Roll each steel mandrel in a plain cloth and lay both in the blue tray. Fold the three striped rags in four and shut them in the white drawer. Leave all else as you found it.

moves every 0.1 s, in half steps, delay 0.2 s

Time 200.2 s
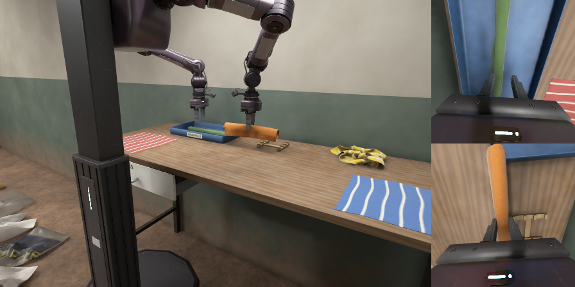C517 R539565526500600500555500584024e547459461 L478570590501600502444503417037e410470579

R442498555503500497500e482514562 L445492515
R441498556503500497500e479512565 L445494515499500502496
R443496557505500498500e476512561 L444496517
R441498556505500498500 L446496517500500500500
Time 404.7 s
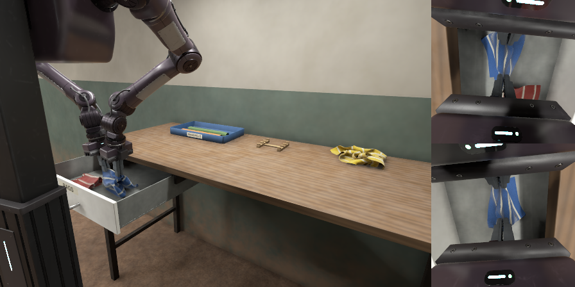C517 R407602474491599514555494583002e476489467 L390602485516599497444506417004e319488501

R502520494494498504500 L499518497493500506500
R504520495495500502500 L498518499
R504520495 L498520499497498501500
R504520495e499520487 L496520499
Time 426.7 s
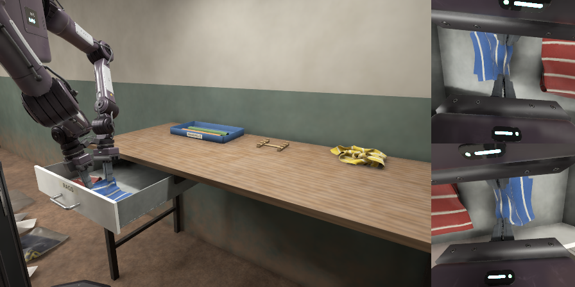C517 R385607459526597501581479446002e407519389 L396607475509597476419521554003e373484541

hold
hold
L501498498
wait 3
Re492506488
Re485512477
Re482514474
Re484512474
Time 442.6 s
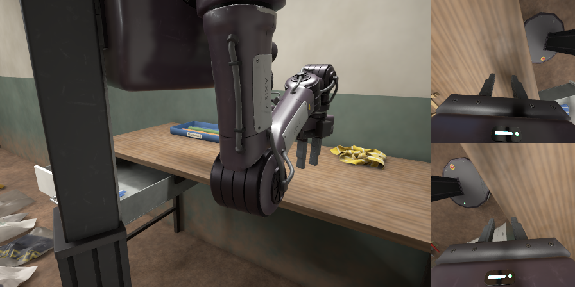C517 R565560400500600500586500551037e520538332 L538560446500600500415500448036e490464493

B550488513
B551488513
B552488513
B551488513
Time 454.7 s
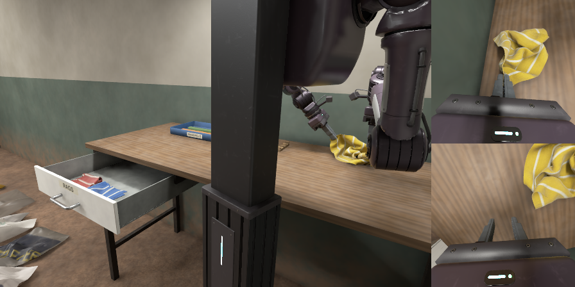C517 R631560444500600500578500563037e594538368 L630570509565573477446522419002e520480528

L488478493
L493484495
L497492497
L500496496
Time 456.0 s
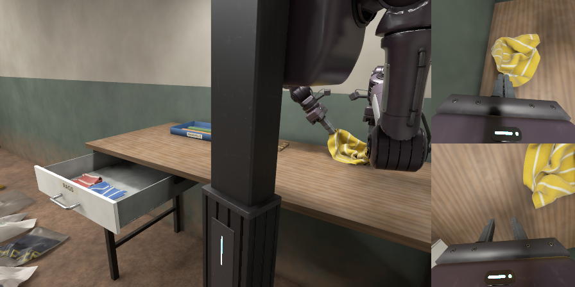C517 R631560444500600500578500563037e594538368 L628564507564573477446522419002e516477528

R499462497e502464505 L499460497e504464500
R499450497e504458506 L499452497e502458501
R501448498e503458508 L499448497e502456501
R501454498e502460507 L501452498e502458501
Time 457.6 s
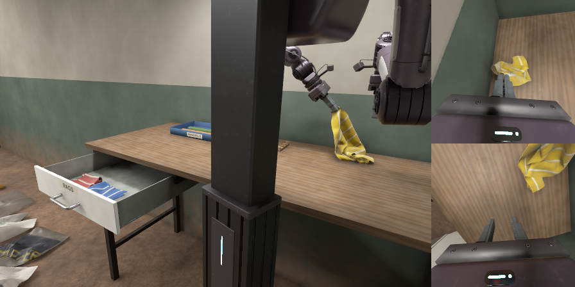C517 R631536444500600500578500563037e594514369 L627540507564573477446522419002e516453528

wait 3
L494494493502500501500
L488486487504502501500
L478474479509502504500
L469466470512502507500
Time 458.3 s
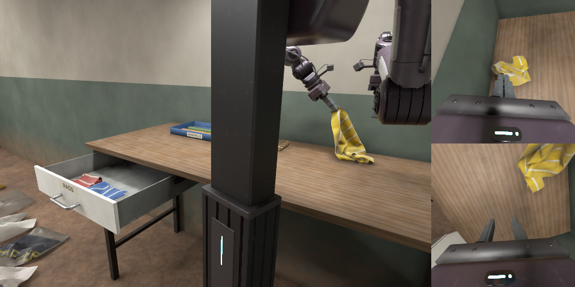C517 R631536444500600500578501563037e594514369 L627540507564573478446522419002e515452529

L463462464513502510500
L463460464515502510500
L463460464516502508500
L463460464516502508500
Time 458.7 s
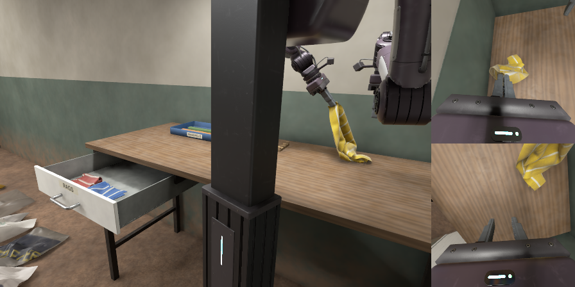C517 R631536444500600500578500563037e594514368 L620533501560579484443527422002e511447529

L461460463515502510500e501472503
L463458464515502510500e507472505
L463458464515502510500e514472501
L463458464515502512500
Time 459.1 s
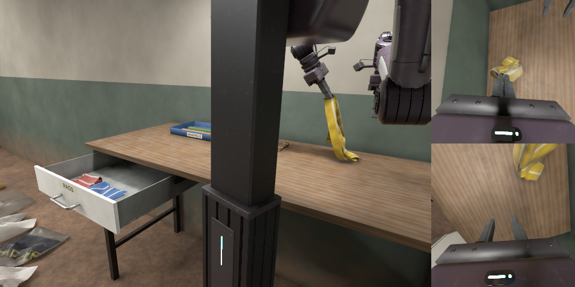C517 R631536444500600500578500563037e594514369 L611524493554584493440532426002e510442529

L463456464514502514500
L465454465516500515500
L466454467516498515500
L466454467515498517500e567444488
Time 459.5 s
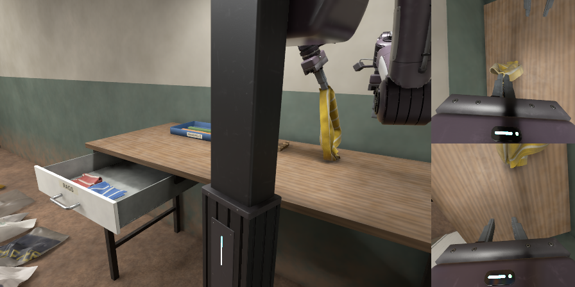C517 R631536444500600500578500563037e594514369 L603514486546589502437534431002e516435529

L466452467515498517500e571424478
L463450468517498517500e569406467
L463450468517498517500e563396454
L464452466517498517500e552394443
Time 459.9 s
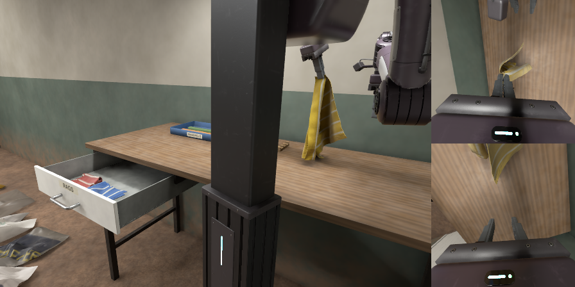C517 R631536444500600500578500563037e594514369 L596504480536592513434535434002e530419525

L465456469516498515500e538400436
L468458472514498514500e521410435
L476468480508498512500e509436450
L484480487506498507500e504464469
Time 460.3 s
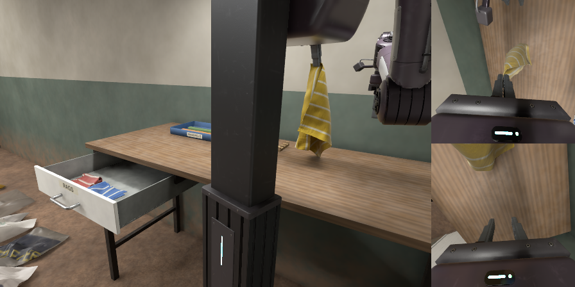C517 R631536444500600500578501563037e594514369 L588494474525593525431536437002e538396511

L491490494503500503500e501484486
hold
hold
hold
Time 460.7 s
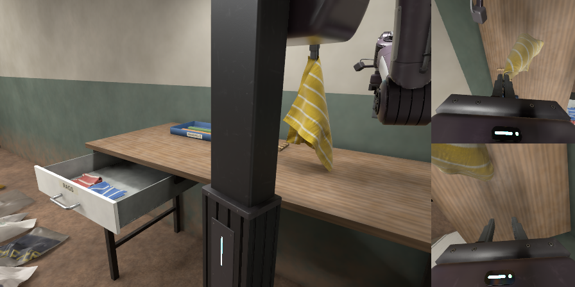C517 R631536444500600500578500563037e594514369 L585490471520593529430535438002e539391507

hold
hold
L497498497
hold
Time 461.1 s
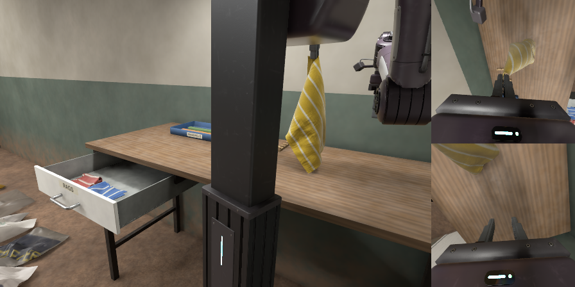C517 R631536444500600500578500563037e594514369 L585490472520594529429534438002e539391507

hold
hold
hold
hold
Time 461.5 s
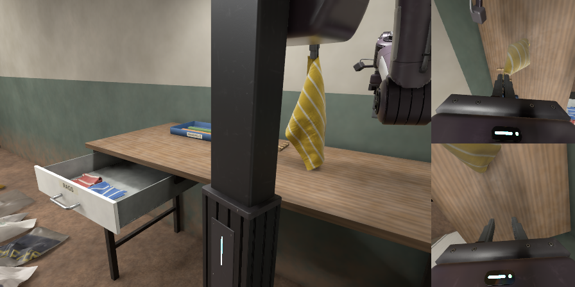C517 R631536444500600500578500563037e594514369 L585490471520594529429534438002e539391507

hold
hold
hold
hold
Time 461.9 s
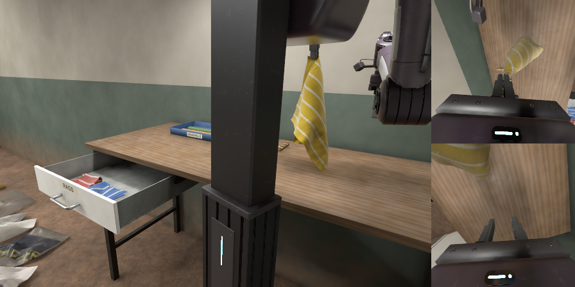C517 R631536444500600500578500563037e594514369 L585490471520594529429534438002e539391507

hold
hold
hold
hold
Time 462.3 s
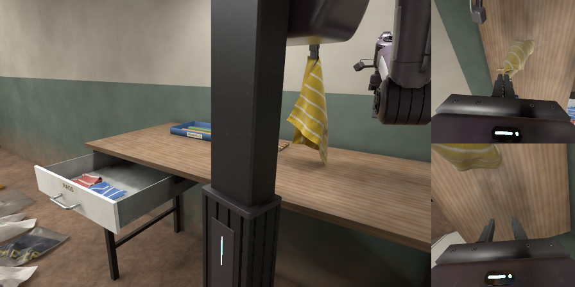C517 R631536444500600500578500563037e594514369 L585490471520594529429534438002e539391507

hold
hold
hold
hold
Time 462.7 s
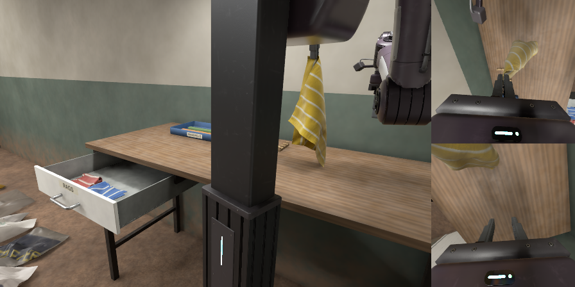C517 R631536444500600500578500563037e594514369 L585490471520594529429534438002e539391507

hold
hold
hold
hold
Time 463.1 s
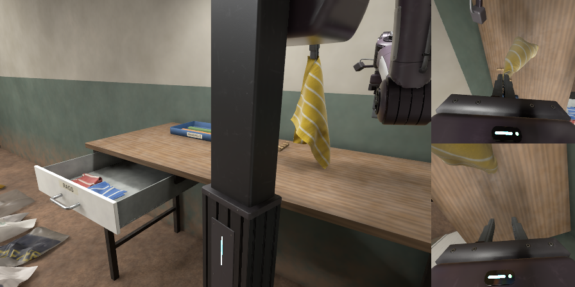C517 R631536444500600500578500563037e594514369 L585490471520594529429534438002e539391507

hold
hold
hold
hold
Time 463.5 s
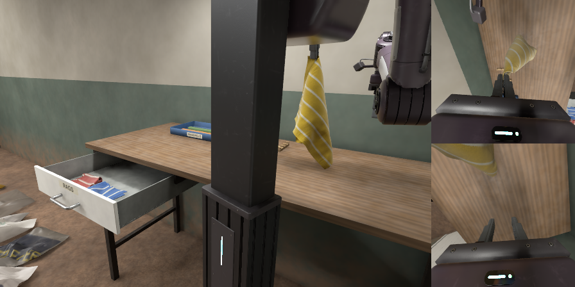C517 R631536444500600500578500563037e594514369 L585490471520594529429534438002e539391507

hold
hold
hold
hold
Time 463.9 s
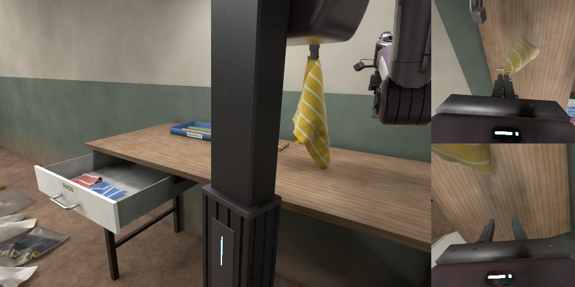C517 R631536444500600500578500563037e594514369 L585490471520594529429534438002e539391507

hold
hold
hold
hold
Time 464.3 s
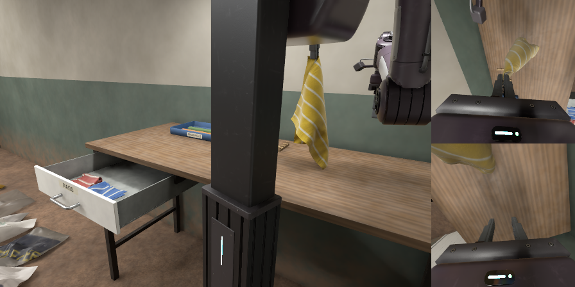C517 R631536444500600500578500563037e594514369 L585490471520594529429534438002e539391507

hold
hold
hold
hold
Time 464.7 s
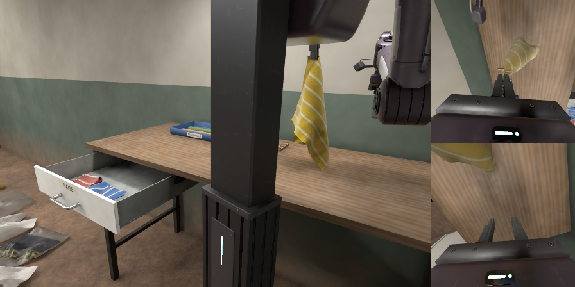C517 R631536444500600500578500563037e594514369 L585490471520594529429534438002e539391507

hold
hold
hold
hold
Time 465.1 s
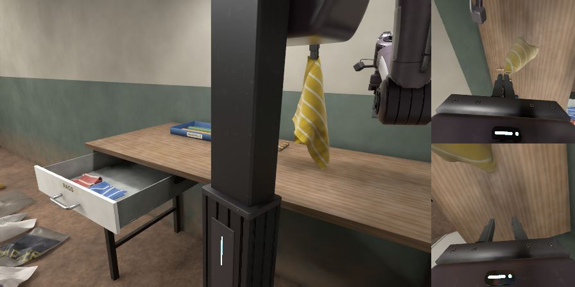C517 R631536444500600500578500563037e594514369 L585490471520594529429534438002e539391507

hold
R497500497503504499500 L504500500500496500500e501496496
R495502496507508498500 L511500500499492497500e504490489
R493504497512512498500 L519500501499488497500e507484483
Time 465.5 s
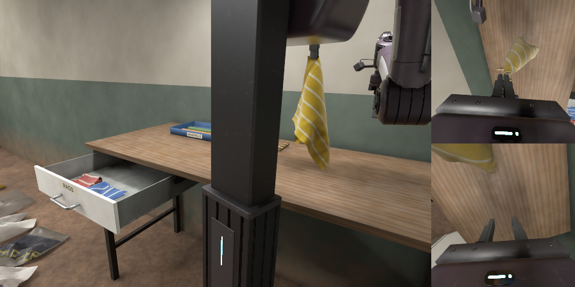C517 R631536444500600500578500562037e594514368 L585490472520594529430534438002e539391506

R491506496514518497500 L525502503498482495500e509484478
R491506496517522496500 L530504505498478495500e516492482
R491506496519524497503 L534502507498476495500e523502490
R489506496519524497500 L534502507498476495500e524508492
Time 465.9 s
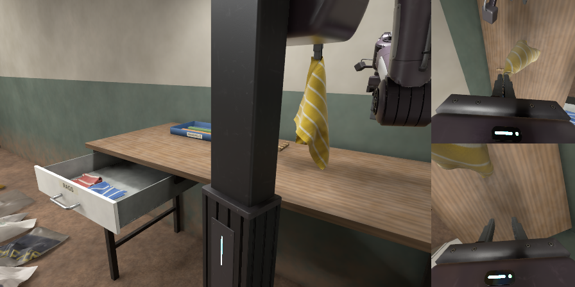C517 R630538444502600509585493553037e589514362 L590491473519593530438535430002e541388502

R489506496517524496500 L533504509498476493500e524508494
R489506496517522494500 L531504508498476493500
R489506496519522495500 L532502506498476495500
R489506496519524497500 L532504506498476495500
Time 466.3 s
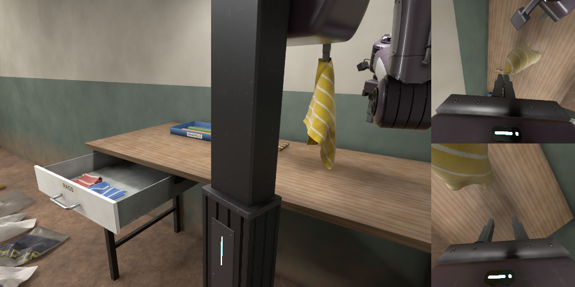C517 R628539443508597521592485535040e583513354 L598492475517593532454536419002e547389501

R491506496519524497500 L534504507498476495500
R491506496519524495500 L533502509498476495500
R489506496519524495503 L531502508496474494500
R490506494519522497500 L532502506497476492500
